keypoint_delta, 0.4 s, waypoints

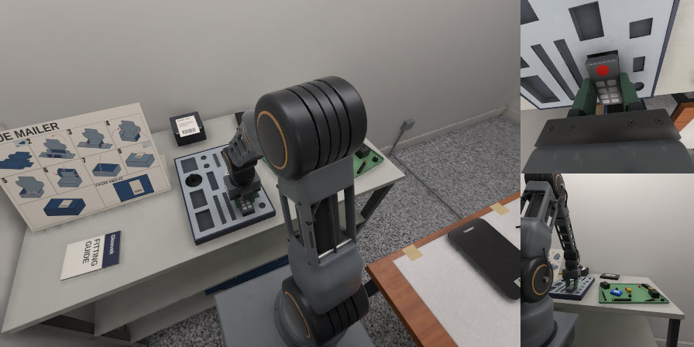R -52 613 407, 0 100 0, 92 0 39, 39. Base. Head -21 50. Camera 672, 0 77 64, 100 0 0

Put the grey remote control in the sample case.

R501511499535500515464499485 B500500500
